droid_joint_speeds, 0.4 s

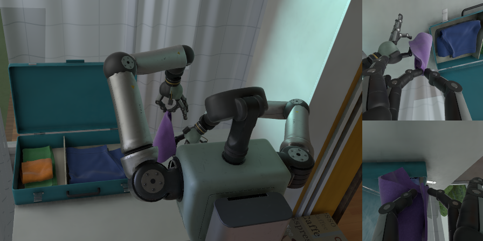R joints 91 36 -106 99 -38 19 -27, 532 6 203, -6 66 -75, -100 -8 0, 20, tips 0 -20 145, 23 98 133, 0 18 146, -23 103 129. L joints 132 14 -115 92 -72 33 57, 559 53 417, 14 -1 -99, 34 94 4, 0, tips 0 11 143, 23 -77 145, 0 -7 144, -23 -78 145. Torso joints 784. Base. Camera -670 447 1320, 76 -28 -59, -26 -96 13

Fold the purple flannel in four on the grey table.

[0.00, 0.00, 0.00, 0.00, 0.00, 0.00, 0.00, 0.89, 0.000, 0.001, 0.001, 0.000, 0.003, -0.003, 0.000, -0.001, 0.003, 0.000, 0.001, 0.001, 0.00, 0.00, 0.00, 0.00, 0.00, 0.00, 0.00, 1.00, 0.000, 0.000, 0.000, 0.000, 0.000, 0.000, 0.000, 0.000, 0.000, 0.000, 0.000, 0.000, 0.000, 0.000, 0.000, 0.000]
